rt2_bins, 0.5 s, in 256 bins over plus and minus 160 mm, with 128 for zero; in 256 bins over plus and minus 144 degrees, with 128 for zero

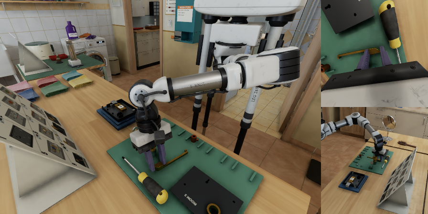R 785 -29 30, 9 25 -96, 93 -36 0, 30. Base. Camera 1050 165 435, -70 -48 -52, -56 83 -1

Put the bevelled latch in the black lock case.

0 127 126 169 128 128 127 255 128 128 128
